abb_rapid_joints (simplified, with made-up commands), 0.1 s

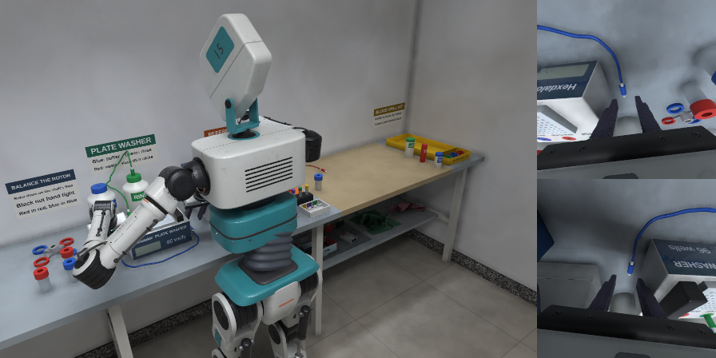R joints 97 -4 -123 104 -127 66 -51, 447 59 60, 55 7 -84, 5 99 11, 47. L joints -12 57 4 118 50 -64 22, 460 387 58, 54 -9 -84, 3 100 -9, 40. Torso joints 394. Base. Camera -916 566 857, 76 -50 -41, -57 -82 -4
T_ROB_R: MoveAbsJ [97.3,-4.4,-123.3,103.8,-126.9,66.4,-50.9], v10, fine, tool0;
T_ROB_R: g_MoveTo 47.0;
T_ROB_L: MoveAbsJ [-11.8,56.9,3.9,117.7,49.8,-64.1,22.2], v10, fine, tool0;
T_ROB_L: g_MoveTo 40.0;
Set_torso [393.9];
Set_base [0.0,0.0,0.0];

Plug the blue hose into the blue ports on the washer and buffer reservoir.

T_ROB_R: MoveAbsJ [94.1,-5.4,-125.6,101.6,-130.0,65.4,-49.4], v200, fine, tool0;
T_ROB_L: MoveAbsJ [-11.9,54.9,1.5,115.3,47.3,-61.4,21.0], v150, fine, tool0;
Set_base [0.2,0.1,0.0];
